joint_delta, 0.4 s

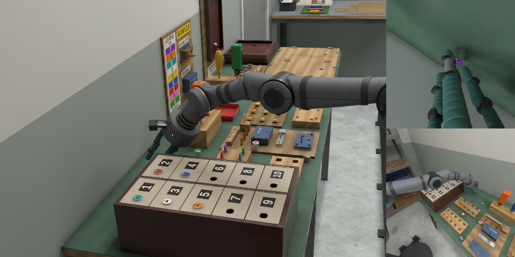R joints -17 31 89 22 -4 36 74, 892 -103 43, 60 -10 -79, -78 14 -61, 40. Torso joints 787. Base. Camera 315 1107 755, 31 -85 -41, -95 -32 -6

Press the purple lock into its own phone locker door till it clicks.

R511486514495501490505486 B500500500
